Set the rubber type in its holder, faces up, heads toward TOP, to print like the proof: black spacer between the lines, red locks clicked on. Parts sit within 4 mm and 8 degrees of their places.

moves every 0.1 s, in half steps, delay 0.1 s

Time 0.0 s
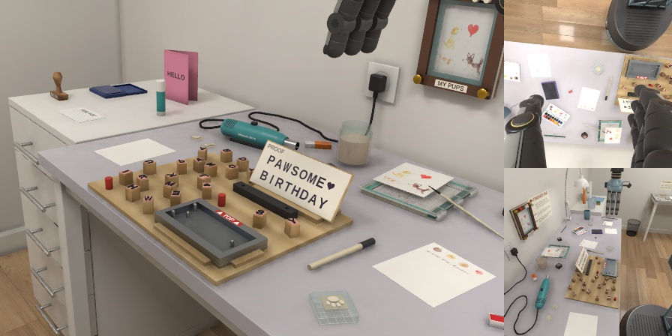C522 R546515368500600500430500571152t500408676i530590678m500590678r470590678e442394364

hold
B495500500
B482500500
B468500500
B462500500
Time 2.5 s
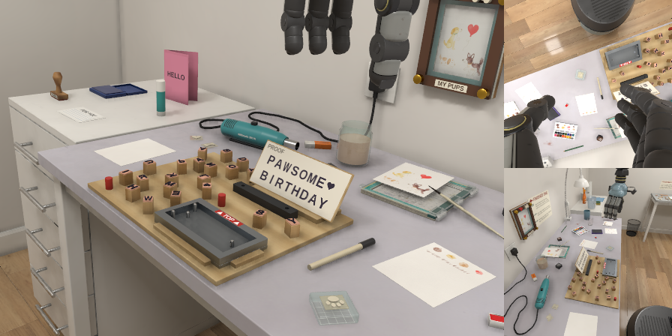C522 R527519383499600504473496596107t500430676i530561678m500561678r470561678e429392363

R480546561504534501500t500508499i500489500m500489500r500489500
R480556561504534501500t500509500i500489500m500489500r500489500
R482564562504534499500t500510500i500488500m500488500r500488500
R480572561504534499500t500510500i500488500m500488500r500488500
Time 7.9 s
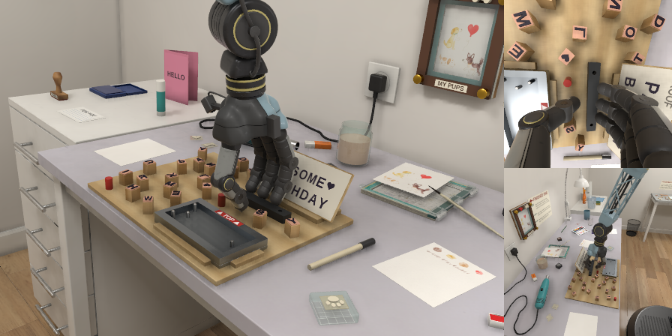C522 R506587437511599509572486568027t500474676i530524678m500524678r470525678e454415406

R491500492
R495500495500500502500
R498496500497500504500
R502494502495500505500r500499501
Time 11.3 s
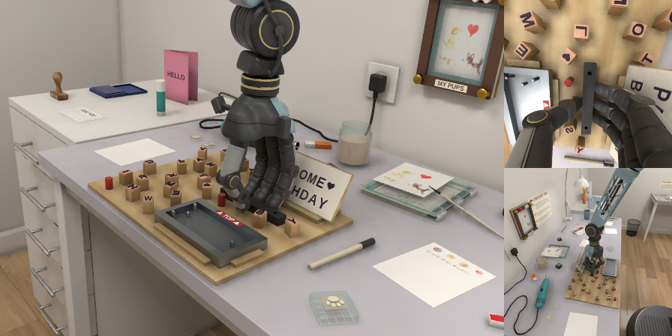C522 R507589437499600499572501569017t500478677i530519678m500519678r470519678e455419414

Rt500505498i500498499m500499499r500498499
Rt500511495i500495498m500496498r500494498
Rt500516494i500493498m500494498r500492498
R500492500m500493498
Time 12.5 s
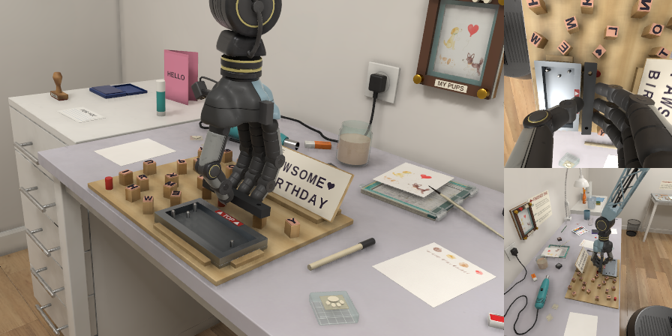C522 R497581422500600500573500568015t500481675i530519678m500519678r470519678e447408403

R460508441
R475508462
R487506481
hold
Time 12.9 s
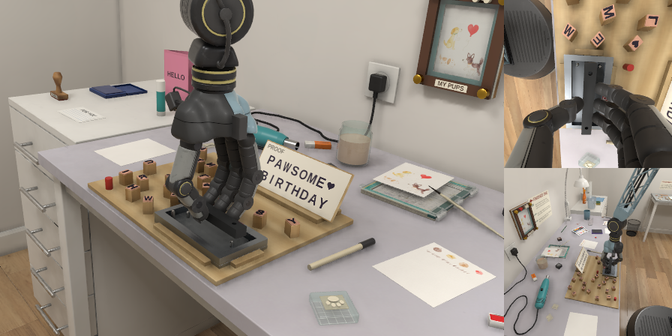C522 R491582413500600500574500567015t500481675i530519678m500519678r470519678e447407399

hold
hold
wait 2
R500500500
hold
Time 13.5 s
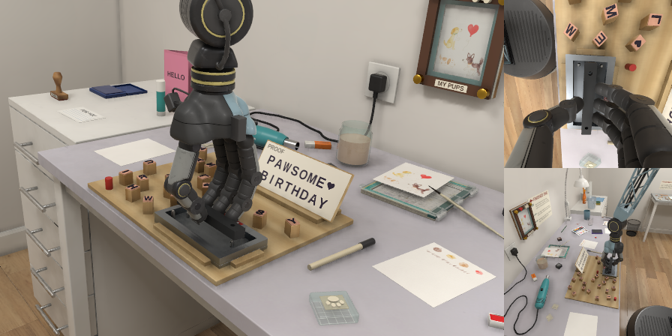C522 R491582413500600500574501567015t500481675i530519678m500519678r470519678e447407399

hold
R500502500
R500506500500500498500
R500508500
R500508500
R500510500t500512496i500492497m500492497
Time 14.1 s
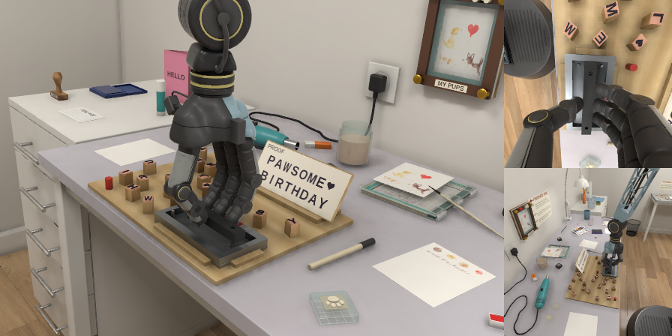C522 R491584413500600500574500567015t500481675i530519678m500519678r470519678e448408399

R500510500
R500510500
R500510500
R500512500
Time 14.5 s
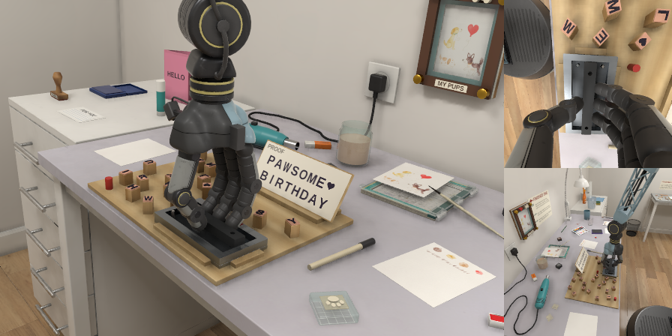C522 R491586413501600500574500567015t500480676i530519678m500519678r470518678e450409400

R500510500
R500508500
R500500500
hold
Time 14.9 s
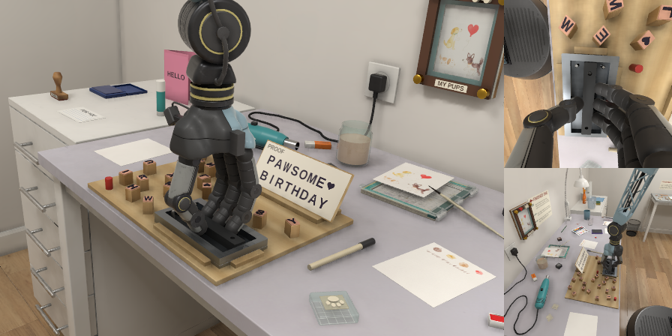C522 R491587413501600500574500567015t500480676i530518677m500518678r470518678e451410400

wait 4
Rt500509496i500495498m500495498r500494498
Rt500503499i500498499m500498499r500498499
Rt500499500i500501500m500501500r500501500
hold
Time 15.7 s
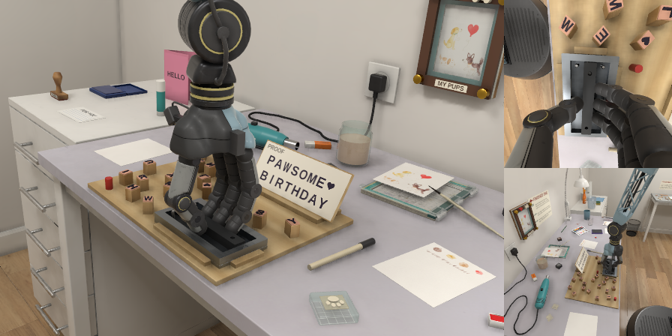C522 R491587413501600500574500567016t500480676i530519677m500519677r470518678e451410400

Rt500499500i500501500m500501500r500501500
Rt500498500i500502500m500502500r500502500
Rt500497500
Ri500503500m500503500r500503500
hold
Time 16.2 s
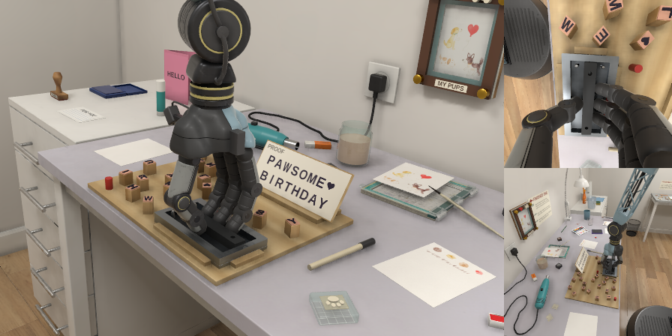C522 R491587413501600500574500567017t500479675i530520677m500520677r470520677e450410400

R500496500t500496501i500503501m500503501r500503501
R500486502i500503501m500503501r500503501
R497472504500504500500t500496501
R496462511500512500500t500498500i500499500m500499500r500500501
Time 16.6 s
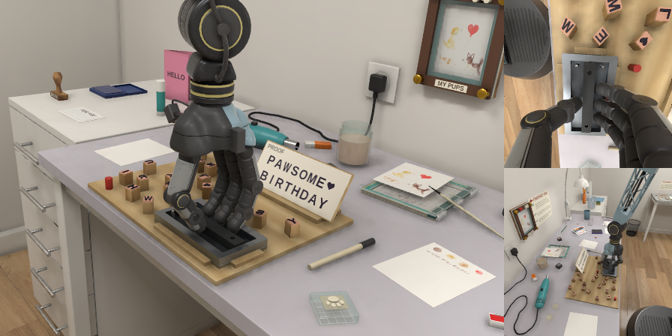C522 R491585414501600500574500567023t500476676i530522678m500522678r470522678e448408400

R490458531500530500500t500499500i500499500m500499500r500499500
R484462550500548502500t500501500r500499500
R480478563498560502500t500501500
R479496567498566502500
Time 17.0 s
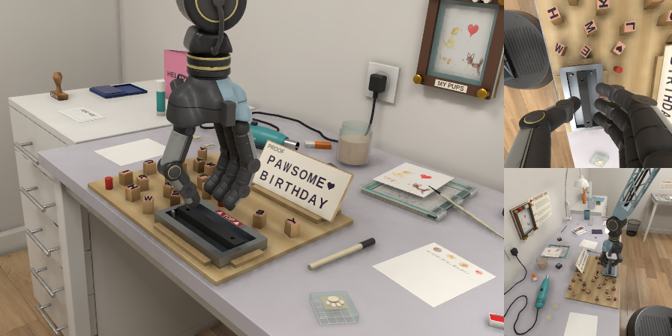C522 R489577422500600500590500544023t500475676i530522678m500522678r470522678e438404408

R480506561500558500500
R485508546500546500500
R493508527500528500500
hold
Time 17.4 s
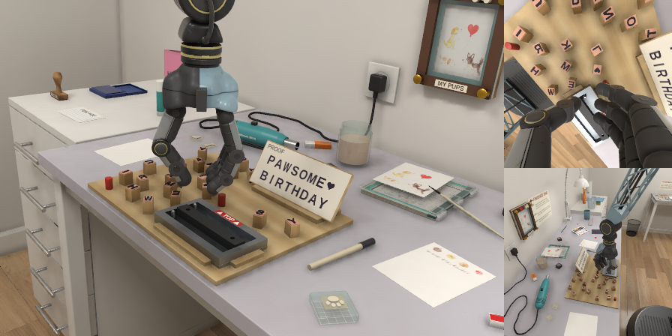C522 R485578433500600499600500506022t500476676i530522678m500522678r470522678e434406419

R500502500500502500500
hold
hold
hold
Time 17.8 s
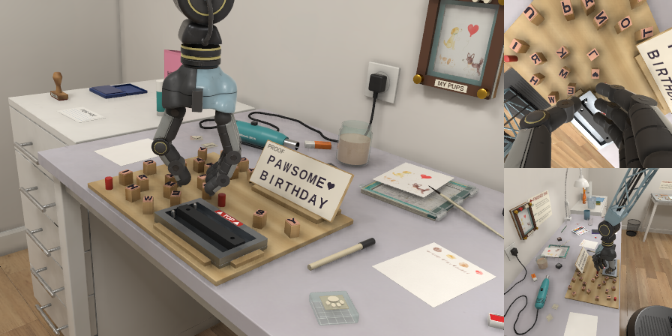C522 R485578434500600499600500504022t500476676i530522678m500522678r470522678e434406419

Ri500501501m500501500
Rt500493503i500511504m500507503r500511503
Rt500473507i500536506m500527506r500533507
Rt500452505i500566498m500550504r500578494
Rt500445499i500586477m500557498r500583480
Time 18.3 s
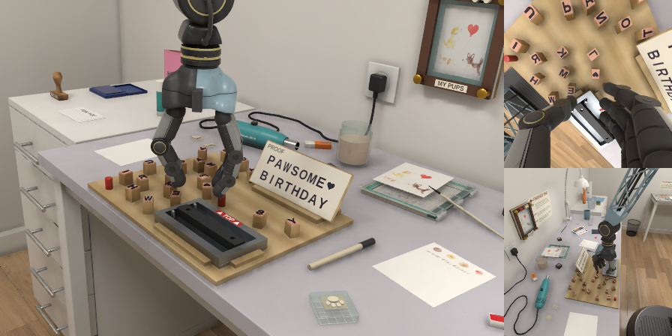C522 R485578434500600499600500504073t500453682i530558684m500549684r470560685e434406419

Rt500454494m500542494r500562474
hold
Rt500487495i500513490r500513489
Rr500506495
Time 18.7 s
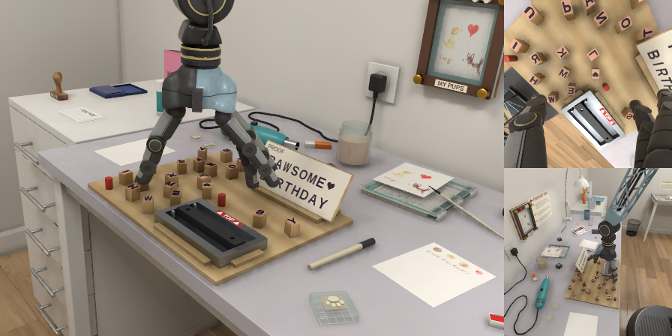C522 R485578434500600499600500504152t500410677i530622660m500590679r470621660e434406419

Rt500499499m500500499
R500496502500502500500t500503499m500496499
R499492504500504500500t500507500m500493500
R496494509500510500500t500509500m500491500
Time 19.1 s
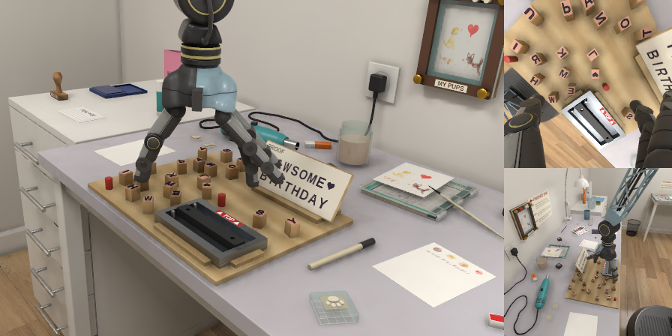C522 R485577434500600499600500501147t500414676i530625657m500584678r470625657e433406419

R493498515500516500500t500510500m500490500
R492500523500520500500t500509500m500490500
R491500527500524500500t500507500m500490500
R490500529500528498500t500506499m500490500
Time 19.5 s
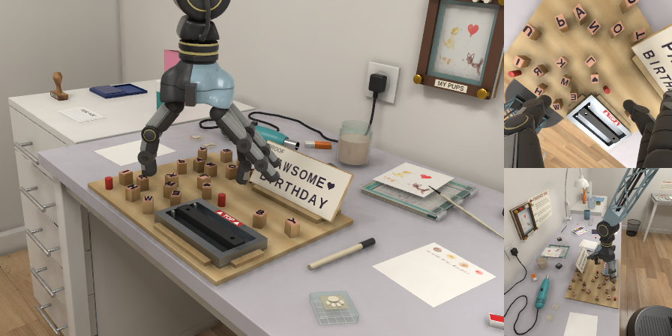C522 R483577439500600499599500487126t500423677i530625657m500573678r470625657e430406423

R492500529500528498500t500506499m500489500
R492500529500528500500t500507499m500489500
R490500529500528500500t500508500m500489500
R490500529500528500500t500508500m500489500
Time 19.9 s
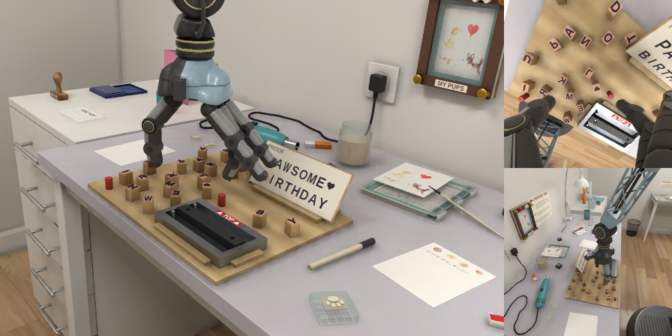C522 R482577445500600499594499466105t500431676i530625657m500559678r470625657e426407429

R490500529500528500500t500508500m500489500
R490500529500528500500t500509500m500488496
R490500529498528498500t500509500m500488491
R490500529498528498500t500509500m500489487
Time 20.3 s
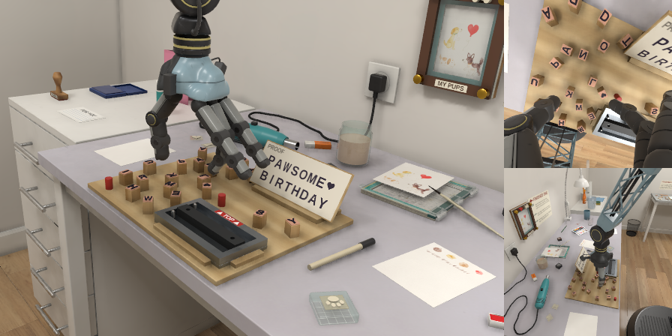C522 R479577452501600498583498444076t500442676i530625657m500541672r470625657e421409435

R490500529500528500500t500509500m500490486
R492500529500528500500t500509499m500491491
R490500529500528500500t500510494m500491496
R490500529500528500500t500511489m500490499
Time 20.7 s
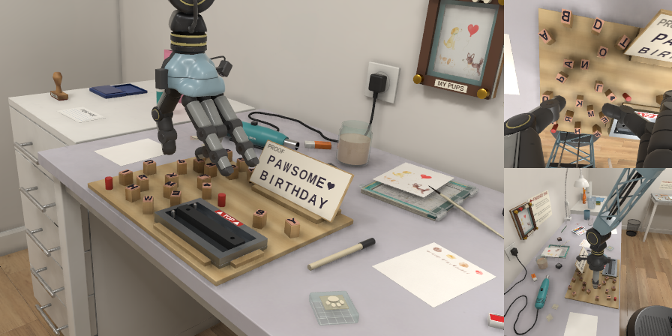C522 R478577458501600498571498429056t500451675i530625657m500531661r470625657e416411441

R491500527500528500500t500511485m500490499
R490500529500528500500t500510487m500494500
R490500529498528498500t500509492m500495500
R490504529498528498500t500507497
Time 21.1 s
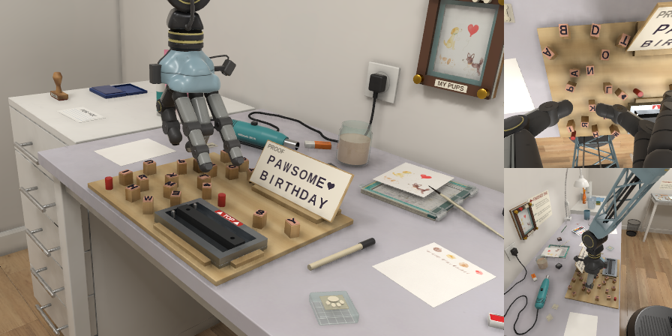C522 R476577464501600498554498416032t500466658i530625657m500521660r470625657e411413446

R490508529500526500500t500506500
R493516527500526500500t500506501
R495522524500524500500t500507501
R492526519500518500500t500506500
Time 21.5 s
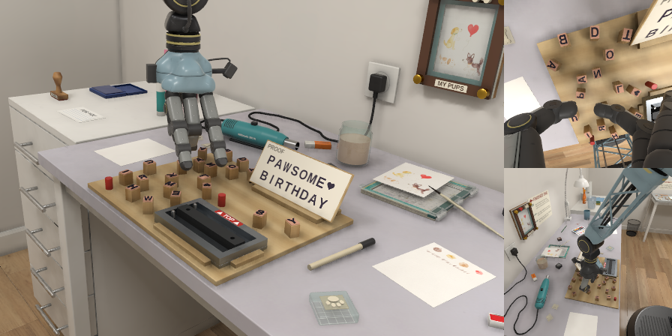C522 R474580470500600497536497407023t500473658i530625657m500519660r470625657e408417453

R495524513500512500500t500505500
R498516508500506500500t500501499m500497499r500499501
R500510502m500501500r500499500
Rt500502500m500501500
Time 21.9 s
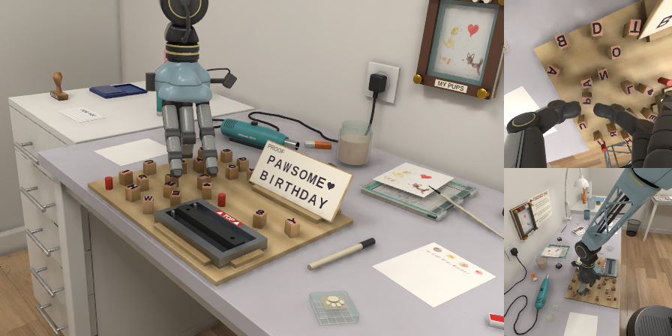C522 R473585472500600497531497405019t500476658i530625657m500519660r470623659e408420456

Rt500502500r500501499
R500500500r500505496
Rr500505496
hold
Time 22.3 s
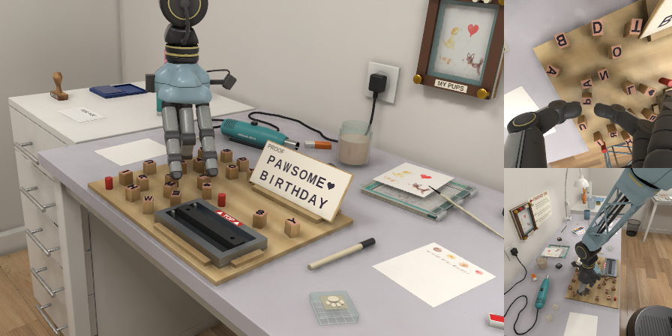C522 R473585472500600497531497405018t500478658i530625657m500520660r470624657e409421456

hold
R500500500500502500500
R500504500
R502508500502502498500
R502508502
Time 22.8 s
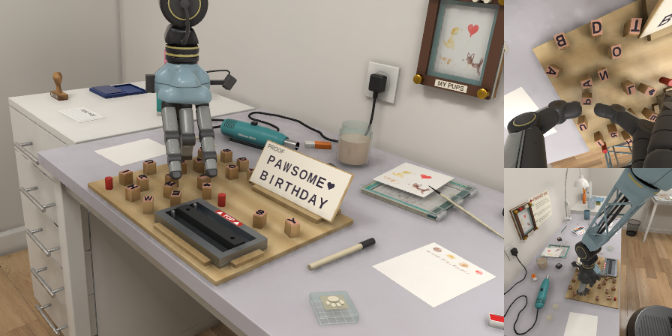C522 R473586472501600497530497405018t500478658i530625657m500520660r470623658e409421456

R500508502
R500510502
R500512500
R500512500
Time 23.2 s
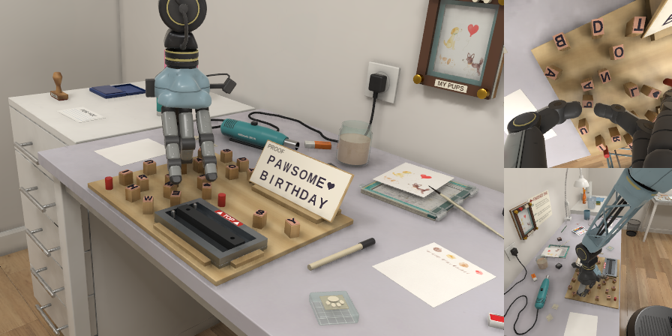C522 R474587472501600498529498404018t500478658i530625657m500520660r470623658e410422456

R498510500
hold
hold
hold
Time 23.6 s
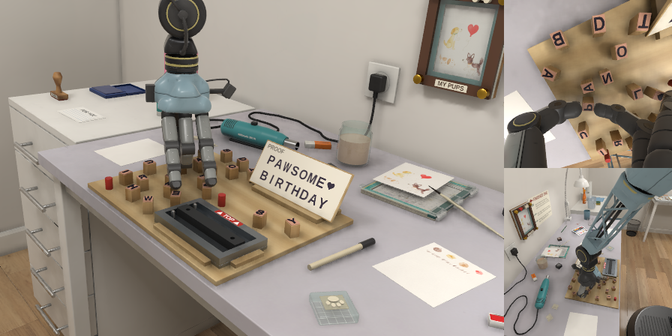C522 R473589472501600498529498404018t500478658i530625657m500520660r470623658e411423457

hold
Rt500503500m500497500
Rt500505500m500495500
Rm500495500
Rt500501500m500499500
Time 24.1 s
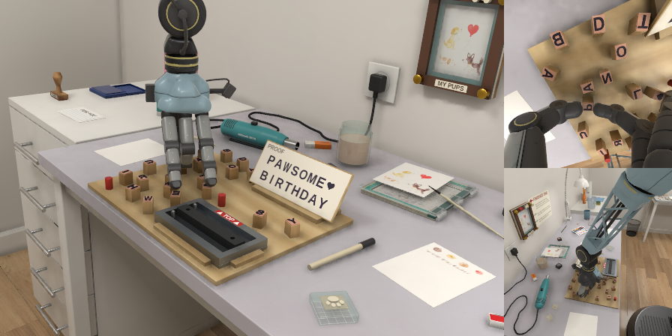C522 R473589472501600498529498404013t500481658i530625657m500517660r470623658e411423457

Rt500500499i500498501m500497498r500500499
Ri500496504r500497502
R502494498500498500500t500502499i500493506m500496499r500496503
R503476493500494500500i500492506m500497499r500499501
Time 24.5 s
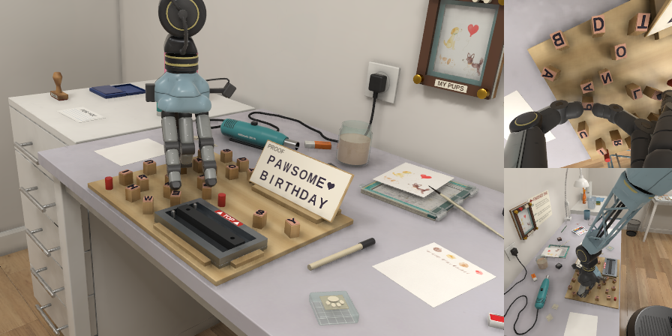C522 R474588472501600498530498405013t500480658i530620661m500516660r470615665e411422457

R510460478500482500500i500494505r500501499
R524450450502456500500i500495504
R536454428502436500500i500495504r500501499
R542472419500432500500i500498502
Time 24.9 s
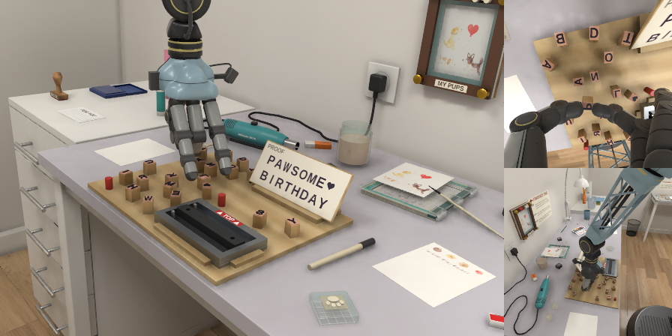C522 R479578460502600499562498421012t500480658i530613667m500516660r470613666e415413445

R540492422500432502500
R537500424500432502500
R540500422500434502500i500503498
R537498424500434500500
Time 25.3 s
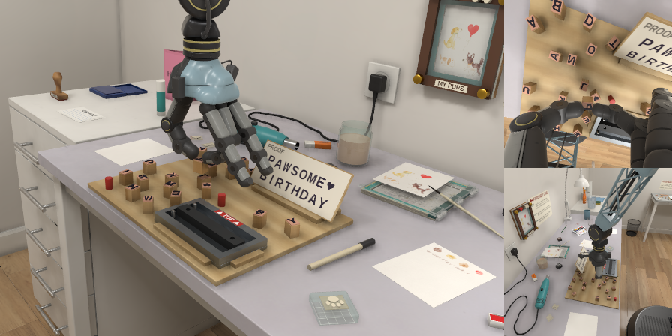C522 R487578445501600499590499456012t500480658i530615666m500516660r470613666e428409430

R537500424500434500500
R538500422500436500500
R539498424500436500500
R537500426500434502500
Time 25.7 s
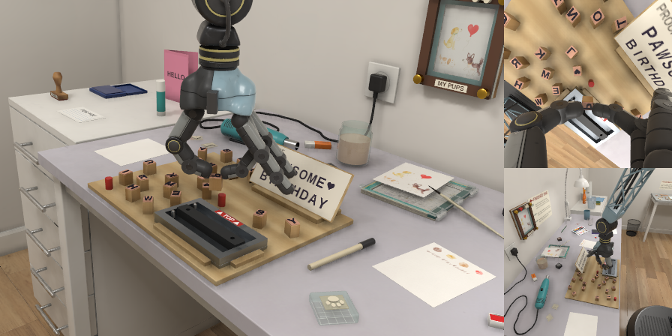C522 R495578428501600500600499504012t500480658i530615665m500516660r470613666e439407414

R537502424498434502500
R540502422498434500500
R536504428500438500500
R531506435500446502500
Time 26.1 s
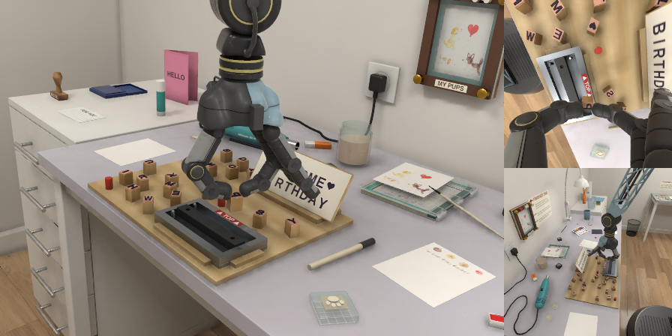C522 R503579412500600499586500552012t500480658i530615665m500516660r470613666e448407399

R521506453500460502500
R510504480500480500500
R503502494
hold
